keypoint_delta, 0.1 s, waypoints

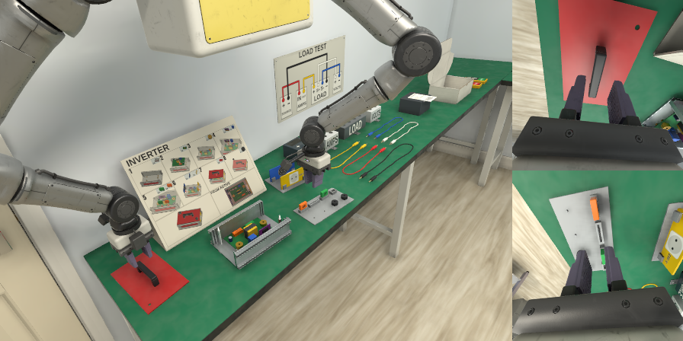R 128 589 884, 0 100 0, -61 0 79, 22. L -375 614 629, 1 100 0, 68 0 73, 34. Base. Camera 694, -5 52 86, 100 10 0

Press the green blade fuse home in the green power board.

R537512533504501500501501498 L500499500500500500500500501 B500500500
